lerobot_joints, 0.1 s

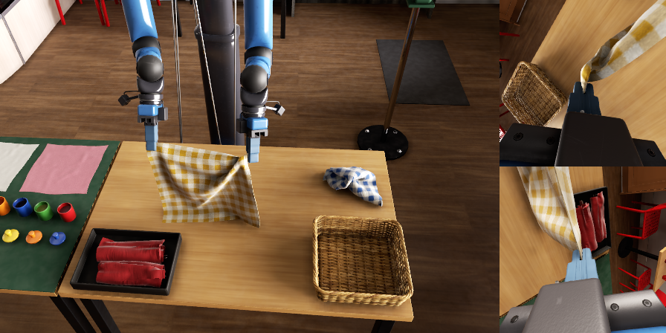R joints -28 11 105 -12 -84 -71, 564 -6 292, 56 7 -83, 82 11 56, 2. L joints 10 5 114 2 -91 -65, 543 292 280, 46 5 -89, -72 -56 -41, 3. Torso joints 831. Base. Camera 1403 510 1156, -67 -18 -72, -22 97 -3
{"right_j1.pos": -28.3, "right_j2.pos": 11.3, "right_j3.pos": 105.5, "right_j4.pos": -11.6, "right_j5.pos": -84.4, "right_j6.pos": -71.5, "right_grip.pos": 2, "left_j1.pos": 10.1, "left_j2.pos": 5.2, "left_j3.pos": 113.7, "left_j4.pos": 1.6, "left_j5.pos": -91.5, "left_j6.pos": -64.7, "left_grip.pos": 3, "t1.pos": 830.8, "forward.pos": 0.0, "left.pos": 0.0, "turn_left.pos": 0.0}

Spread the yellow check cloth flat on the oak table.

{"right_j1.pos": -29.4, "right_j2.pos": 6.6, "right_j3.pos": 107.4, "right_j4.pos": -12.0, "right_j5.pos": -82.4, "right_j6.pos": -69.9, "right_grip.pos": 0, "left_j1.pos": 10.3, "left_j2.pos": 0.8, "left_j3.pos": 115.0, "left_j4.pos": 1.7, "left_j5.pos": -89.5, "left_j6.pos": -63.3, "left_grip.pos": 0, "t1.pos": 830.8, "forward.pos": 0.0, "left.pos": -0.1, "turn_left.pos": 0.0}
